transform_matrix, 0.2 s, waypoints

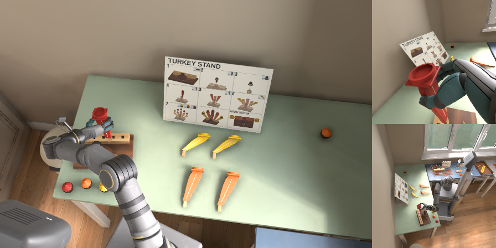R 408 421 233, 76 28 -59, 36 -93 3, 41, tips 13 12 104, 18 66 105, 4 66 105. Base. Camera -3 -155 1474, 38 21 -90, 43 -90 -2
matrix: 0.538 0.362 0.761 0.408 0.232 -0.932 0.279 0.421 0.810 0.027 -0.585 0.233; gripper: 0.041; thumb: 0.013 0.012 0.104; index: 0.018 0.066 0.105; middle: 0.004 0.066 0.105
base: 0.000 0.000 0.000

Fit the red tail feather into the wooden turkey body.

matrix: 0.404 0.424 0.810 0.396 0.197 -0.906 0.376 0.450 0.893 0.008 -0.449 0.218; gripper: 0.027; thumb: 0.014 0.029 0.102; index: 0.018 0.056 0.103; middle: 0.004 0.060 0.104
